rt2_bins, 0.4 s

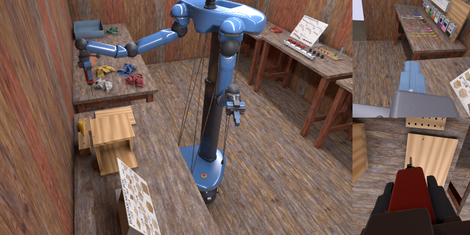R 694 -441 467, -2 0 -100, -14 -99 0, 46. L 400 553 499, 67 69 -27, 72 -70 0, 0. Base. Camera 1343 1098 1300, -55 -58 -60, -73 68 2

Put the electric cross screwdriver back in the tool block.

0 128 128 128 128 128 128 157 128 128 128 128 128 128 255 176 165 128
